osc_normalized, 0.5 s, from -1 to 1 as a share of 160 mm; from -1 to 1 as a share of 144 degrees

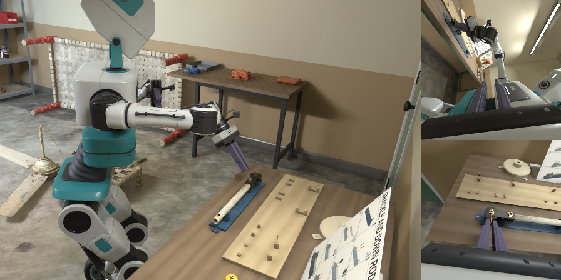R 554 -152 70, 50 -41 -76, -63 -77 1, 7. L 232 149 239, 5 -100 0, -1 0 100, 24. Base. Camera 168 -1369 701, 18 91 -38, 98 -17 6

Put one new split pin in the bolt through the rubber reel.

[0.011, -0.012, 0.001, 0.000, 0.000, 0.000, 0.99, 0.000, 0.000, 0.000, 0.000, 0.000, 0.000, 0.63, 0.000, 0.000, 0.000]
